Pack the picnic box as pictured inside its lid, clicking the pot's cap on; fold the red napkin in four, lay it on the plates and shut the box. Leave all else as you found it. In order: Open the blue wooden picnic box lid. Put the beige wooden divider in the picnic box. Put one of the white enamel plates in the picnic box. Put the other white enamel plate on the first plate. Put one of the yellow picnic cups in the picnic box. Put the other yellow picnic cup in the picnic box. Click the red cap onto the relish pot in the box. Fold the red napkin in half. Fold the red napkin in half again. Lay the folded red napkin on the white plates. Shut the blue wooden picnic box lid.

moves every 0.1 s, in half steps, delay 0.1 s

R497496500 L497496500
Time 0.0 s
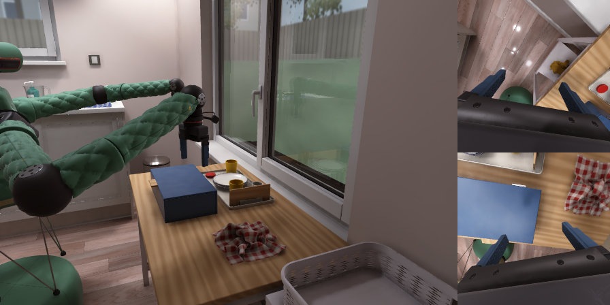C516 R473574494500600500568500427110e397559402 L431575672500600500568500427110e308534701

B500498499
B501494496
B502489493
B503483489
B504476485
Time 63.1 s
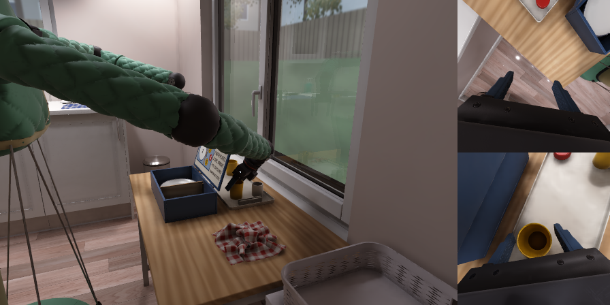C516 R508613535452581534559500581080e481521410 L440566620500600500438500421080e322480658

R500496497500502500474
hold
hold
hold
hold
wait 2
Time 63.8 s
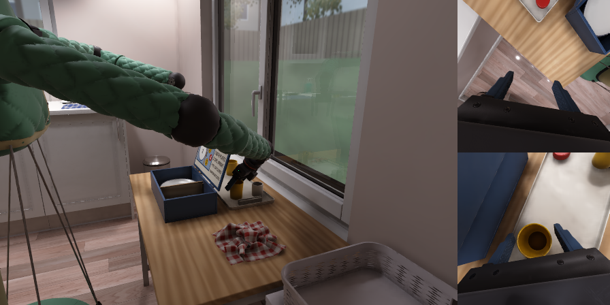C516 R508613535452581535559500581072e481521410 L440566620500600500438500421080e322480658

hold
hold
hold
R498478499500500500494
R499458494500498500500
R501446474501494498500
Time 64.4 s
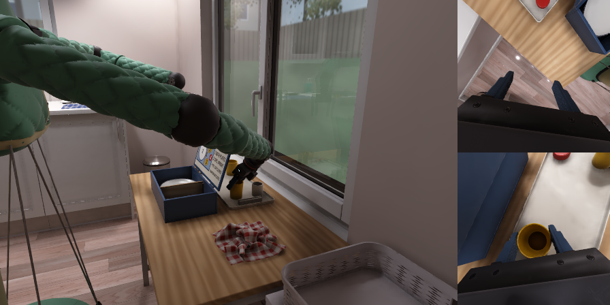C516 R508611535452581535559500581059e481520409 L440566620500600500438500421080e322480658

R503448448500490500500e508478471
R506458416500484500500e507478456
R508466393500478500500e503480444
R503468382500474500500e501482440
R493462382499472502500e498480434
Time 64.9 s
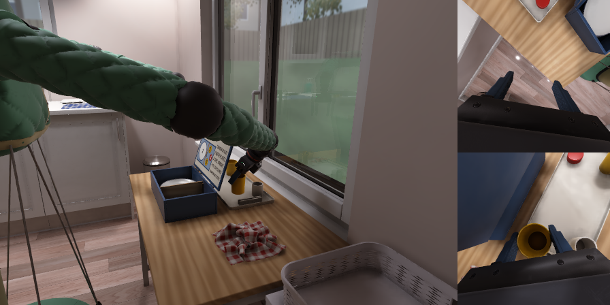C516 R510600517449581528548500588059e483512392 L440566620500600500438500421080e322480658

R480450387499472502500e499472436
R466440400499470502500e496468436
R451430411499470502500e496464440
R437428423500470503500e495464445
R421432441500468503500e496468460
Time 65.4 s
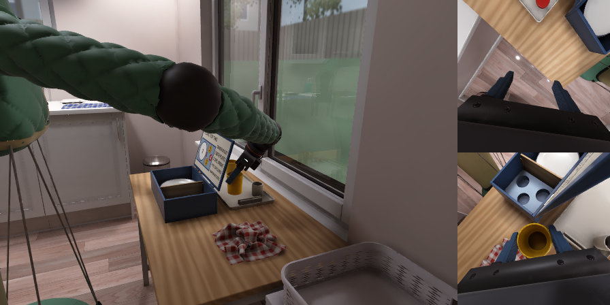C516 R502586491444581514525500597059e481502371 L440566620500600500438500421080e322480658

R406446463499468502500e497478476
R394468491500468500500e504490505
R388492516499470502500e508506530
R387512537499474502500e512520555
R395526551500478500500e511532567
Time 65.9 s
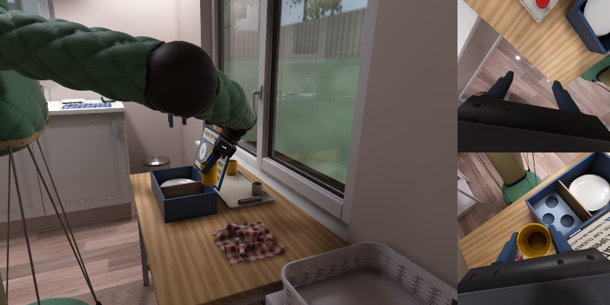C516 R477578487441581499498500600059e482499371 L440566620500600500438500421080e322480658

R403536554500480500500e511536574
R406536556502482501500e509536580
R410536554502482501500
R415538550500484500500
R433546538500488500500
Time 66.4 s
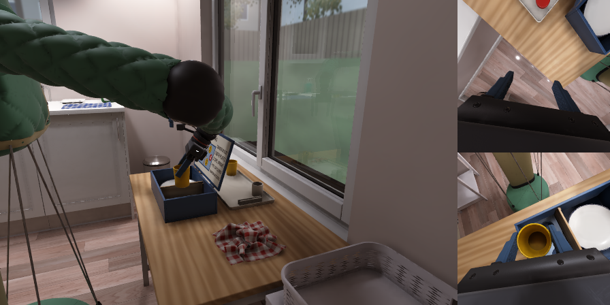C516 R452588502442581488481500598059e484508389 L440566620500600500438500421080e323480658

R460550525501492498500e496536551
R481552509e494532533
R494544501e495524521
R500526497
R498506499
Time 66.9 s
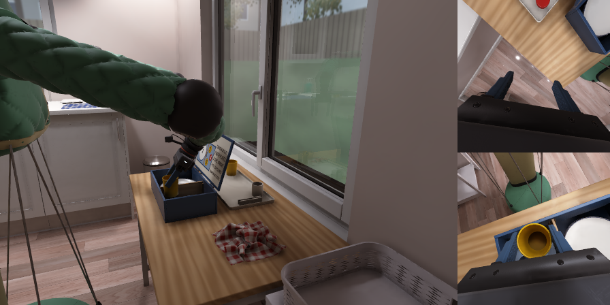C516 R445600507443581486476500597059e483514395 L440566620500600500438500421080e323480658

hold
hold
R500510497
R501524496
R499528494
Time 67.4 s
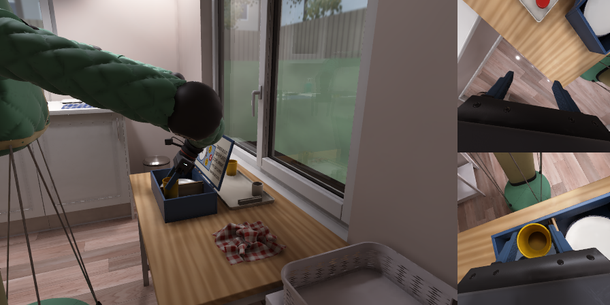C516 R445602507443581486476500597059e482516395 L440566620500600500438500421080e323480658

R500524497
R500524497
R498524499
R498526499
R500526497
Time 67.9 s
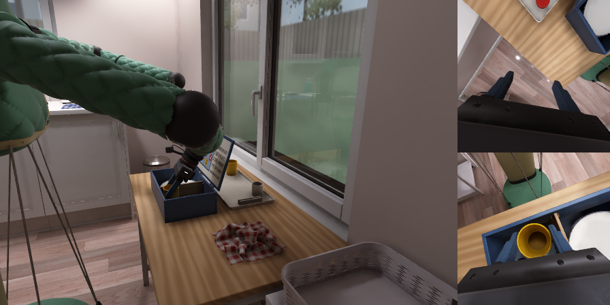C516 R445610507443581486476500597059e481520396 L440566620500600500438500421080e323480658

R500516497e498510513
Re500502510
hold
hold
R498502496500500500510 L516506492
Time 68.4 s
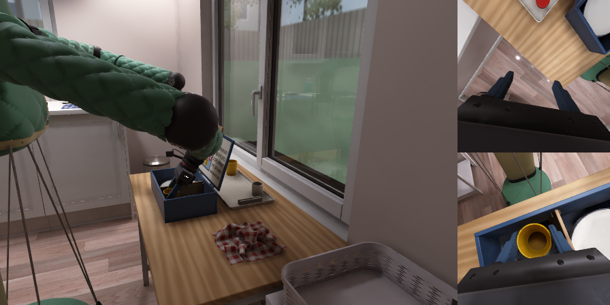C516 R445612507443581486476500597059e481520397 L440566620500600500438500421080e323480658

R498498496500500500509 L536516487e560506496
R500480497 L563530481e583510493
R501454498 L580538478e603518487
R503436495501504498500 L587544474501500498500e612528481
R510428490500512497512 L593548473e615530476
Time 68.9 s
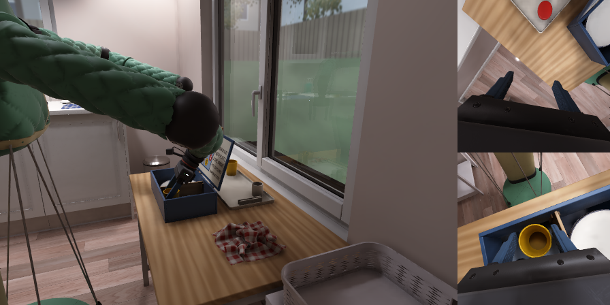C516 R445607506443581486476500597068e482516395 L454574616500600499438499421080e342483656

R525438476499526492500 L593548473e614532471
R541450463497540488500 L596546473e616532465
R555458453496550485500 L596546473
R560462450496556482500 L596548473
R562466448494558481500 L596550473
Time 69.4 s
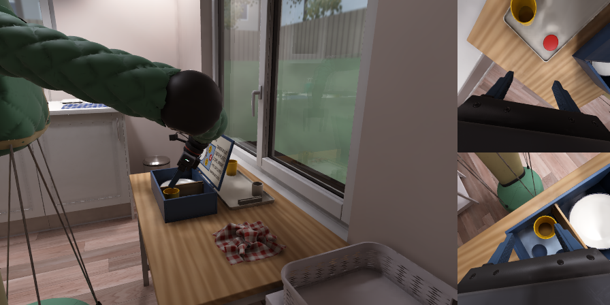C516 R455594499449586501507503600080e482506375 L479587610500600500438500421080e367490648

R563464446494558481500e486458419 L597548474e608538445
R562464448493554483500e487458429 L591546476
R563464446492554484500e485460435 L585540477
R563464446490556486500 L564534482
R562464444488556486500 L544522487
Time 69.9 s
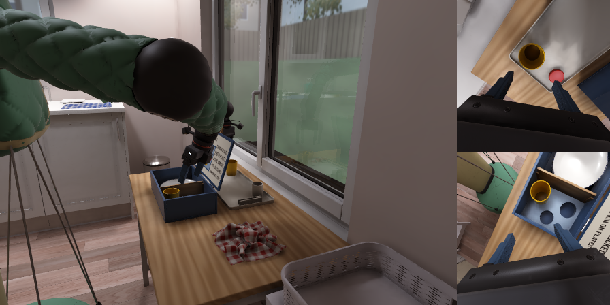C516 R472585485468593516556505583080e477494354 L503600604500600500438500421080e389498636

R563464442487556488500 L522510493
R561464445485556490500 L507498497
R559464444484556488500e489468470
R559464444484554488500e492466477
R562464441483556490500e492468480
